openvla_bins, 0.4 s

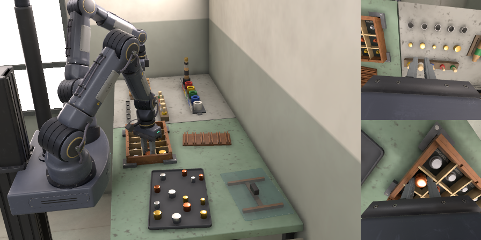R -127 130 1616, 3 90 43, -80 -24 56, 29. L -191 -183 1928, 3 90 43, -13 -42 90, 14. Base. Camera 840, -3 -90 -43

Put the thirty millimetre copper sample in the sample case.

128 124 127 128 128 128 102 128 128 128 128 128 128 33 128 128 128
